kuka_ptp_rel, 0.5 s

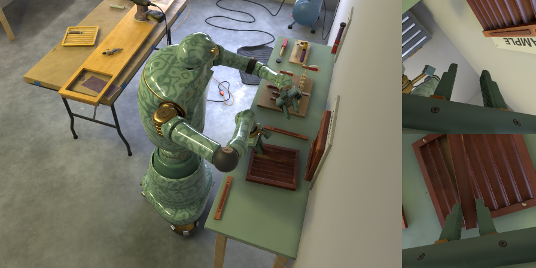R joints 110 29 -107 124 -141 87 80, 466 -69 90, 40 9 -91, -4 -99 -12, 23. L joints 57 38 -44 106 -73 33 73, 560 37 256, 32 -94 6, 61 25 75, 38. Torso joints 258. Camera 534 -1089 1361, -21 61 -76, 94 33 0

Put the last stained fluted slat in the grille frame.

R: PTP_REL {A1 -2.90, A2 -1.68, A3 -0.98, A4 0.74, A5 -2.09, A6 -2.64, A7 -1.24}
R: GRIP(12.7)
